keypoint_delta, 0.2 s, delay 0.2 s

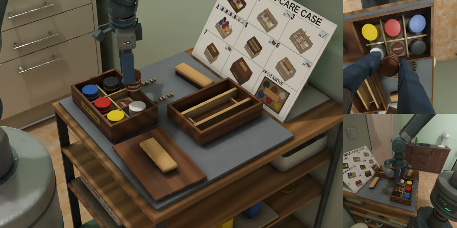R -117 902 1274, 1 100 0, -16 0 99, 44. Base. Camera 1035, 0 64 77, 100 0 0

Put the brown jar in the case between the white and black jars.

R477510508493500508504500490 B500500500
